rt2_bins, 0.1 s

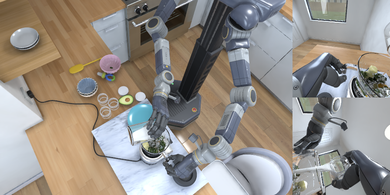R 655 363 439, 87 31 -39, 5 73 68, 68, tips 18 6 125, 21 88 125, 3 89 126, -13 88 122, -28 85 109. L 649 490 317, 28 -54 -79, -89 -46 0, 10, tips 15 -30 124, 22 -56 126, 4 -53 124, -12 -49 122, -28 -51 109. Camera 821 534 1210, -27 -35 -90, -83 56 3

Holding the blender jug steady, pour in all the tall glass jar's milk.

0 127 129 129 124 122 128 114 128 128 128 128 128 128 128 128 128 128 128 128 128 128 128 128 128 128 128 128 128 255 128 128 128 128 128 128 128 128 128 128 128 128 128 128 128
